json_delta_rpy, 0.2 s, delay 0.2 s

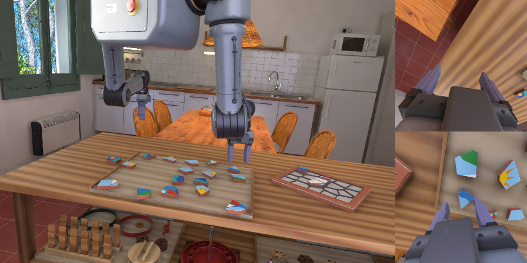R 374 -138 66, 0 0 -100, -82 58 0, 60. L 389 495 133, 0 0 -100, -57 -82 0, 94. Base. Camera -558 -682 423, 75 62 -23, 65 -76 7

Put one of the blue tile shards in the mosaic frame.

{"right": {"position": {"x": -1.0, "y": 1.4, "z": -0.3}, "rotation": {"roll": 0.1, "pitch": 0.0, "yaw": -0.5}}}
